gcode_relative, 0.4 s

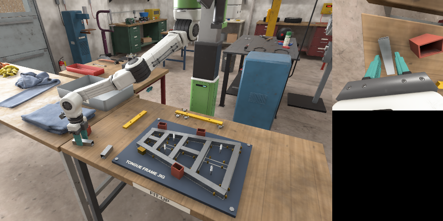R 878 -327 26, 0 1 -100, -95 -32 0, 40. Base. Camera 1353 443 658, -76 -42 -50, -48 87 -1

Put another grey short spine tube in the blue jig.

G91 G1 X0.0 Y0.0 Z0.0 A0.0 B0.0 C0.0 S0.3
